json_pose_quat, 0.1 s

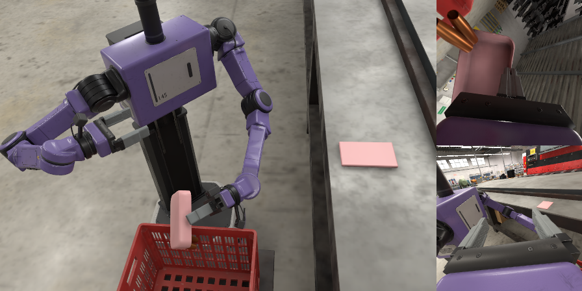R 338 -239 282, 1 100 -7, 100 -1 1, 94. L 529 -235 43, 1 -99 15, 60 13 79, 2. Camera 1114 -459 911, -61 37 -70, 60 79 -11
{"right": {"position": [0.338, -0.239, 0.282], "rotation": [0.477, -0.516, -0.518, -0.488], "gripper": 0.094}, "left": {"position": [0.529, -0.235, 0.043], "rotation": [0.721, 0.618, 0.208, -0.235], "gripper": 0.002}}

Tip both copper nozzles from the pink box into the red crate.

{"right": {"position": [0.338, -0.240, 0.282]}, "left": {"position": [0.531, -0.231, 0.032], "rotation": [0.752, 0.563, 0.215, -0.266], "gripper": 0.000}}
